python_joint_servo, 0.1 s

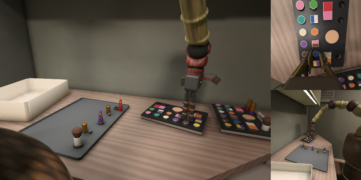R joints 14 55 17 63 0 44 -96, 743 -180 43, 0 0 -100, 99 -14 0, 24. Torso joints 365. Base. Camera 80 -189 350, 89 34 -31, 37 -93 2
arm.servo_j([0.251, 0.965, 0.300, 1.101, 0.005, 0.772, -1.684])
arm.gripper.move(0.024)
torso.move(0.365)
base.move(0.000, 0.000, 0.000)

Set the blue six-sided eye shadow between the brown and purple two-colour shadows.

arm.servo_j([0.250, 0.968, 0.299, 1.098, 0.005, 0.773, -1.683])
arm.gripper.move(0.034)
